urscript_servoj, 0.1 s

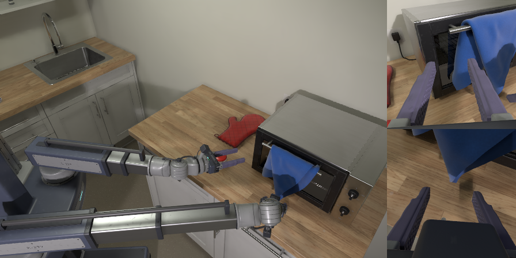R joints -3 175 201 41 -70 -68, 902 16 994, 32 63 -71, 89 -46 -1, 61. L joints -13 46 67 -76 -34 -101, 772 139 1130, 93 35 -14, 35 -94 0, 46. Torso joints 674. Camera 625 -594 1905, -2 76 -65, 100 -2 -5
servoj([-0.0473, 0.175, 0.201, 0.7127, -1.2130, -1.1793]) # right
rq_move(61) # right
servoj([-0.2239, 0.046, 0.067, -1.3249, -0.5979, -1.7712]) # left
rq_move(110) # left
set_torso([0.674])

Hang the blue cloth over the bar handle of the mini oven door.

servoj([-0.0305, 0.170, 0.195, 0.7178, -1.2238, -1.1928]) # right
